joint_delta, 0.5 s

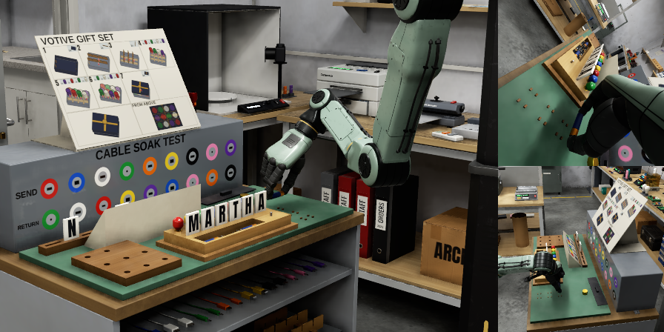R joints 40 15 96 44 -109 -111, 524 -193 71, 34 -5 -94, 17 99 1, 28, tips 19 22 149, 20 85 150, 8 53 81, -14 49 73. Torso joints 727. Base. Camera -462 1568 627, 51 -83 -24, -85 -52 1

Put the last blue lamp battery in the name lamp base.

R422454678519457653485t501512498i501488498m500501494r500502496 B500500500
